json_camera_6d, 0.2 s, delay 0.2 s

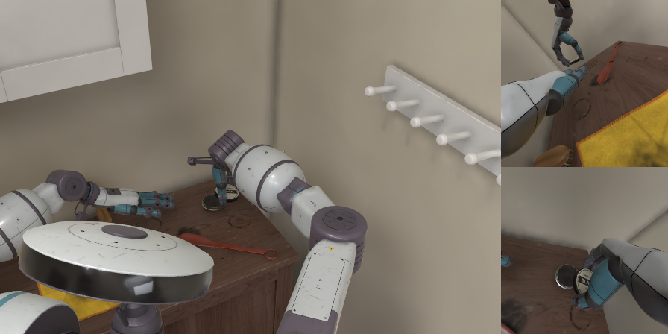R -80 69 1747, -1 81 58, 2 -58 81, 68, tips 22 14 153, 30 101 155, 6 103 155. L -336 174 1681, 17 75 64, -86 43 -28, 35, tips 73 -128 92, 38 -177 119, 6 -189 126. Camera 1992, 1 -81 -58
{"right": {"position": [-0.080, 0.069, 1.747], "rotation": [-1.000, -0.022, 0.006, 0.018, -0.582, 0.813], "gripper": 0.068, "thumb": [0.022, 0.014, 0.153], "index": [0.030, 0.101, 0.155], "middle": [0.006, 0.103, 0.155]}, "left": {"position": [-0.336, 0.174, 1.681], "rotation": [0.486, 0.502, -0.715, -0.857, 0.432, -0.279], "gripper": 0.035, "thumb": [0.073, -0.128, 0.092], "index": [0.038, -0.177, 0.119], "middle": [0.006, -0.189, 0.126]}}

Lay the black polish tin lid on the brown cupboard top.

{"right": {"position": [-0.033, 0.113, 1.738], "rotation": [-1.000, -0.026, 0.002, 0.016, -0.577, 0.817], "gripper": 0.053, "thumb": [0.022, 0.024, 0.152], "index": [0.029, 0.094, 0.154], "middle": [0.006, 0.099, 0.154]}, "left": {"position": [-0.335, 0.174, 1.681], "rotation": [0.486, 0.503, -0.714, -0.858, 0.431, -0.280], "gripper": 0.035, "thumb": [0.072, -0.129, 0.092], "index": [0.038, -0.177, 0.119], "middle": [0.006, -0.189, 0.126]}}
